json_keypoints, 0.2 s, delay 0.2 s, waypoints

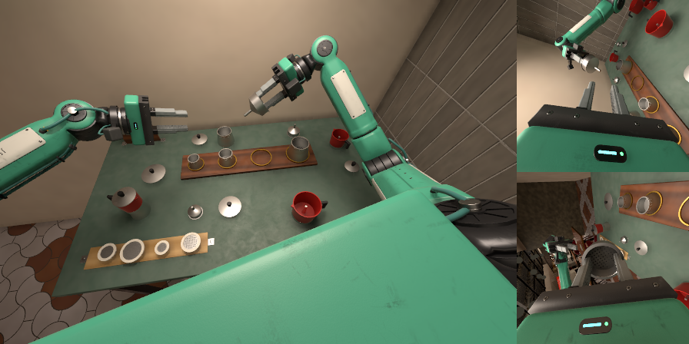R 604 -224 343, 0 86 -51, 1 -51 -86, 42. L 577 13 361, 0 -96 -29, -20 29 -94, 30. Base. Camera 123 -26 715, 53 -21 -82, -36 -93 0
{"right": {"points": [603.7, -327.0, 404.7, 603.6, -208.0, 370.0, 604.1, -240.0, 316.3]}, "left": {"points": [576.8, 128.1, 396.5, 571.8, 20.7, 337.7, 581.7, 6.2, 384.9]}, "base": [0.0, 0.0, 0.000]}

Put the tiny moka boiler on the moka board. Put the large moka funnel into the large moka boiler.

{"right": {"points": [605.6, -351.2, 389.9, 606.5, -243.1, 328.5, 606.6, -288.9, 282.4]}, "left": {"points": [561.3, 129.3, 369.8, 556.4, 39.9, 286.1, 566.2, 14.1, 328.2]}, "base": [0.2, 0.7, -0.001]}
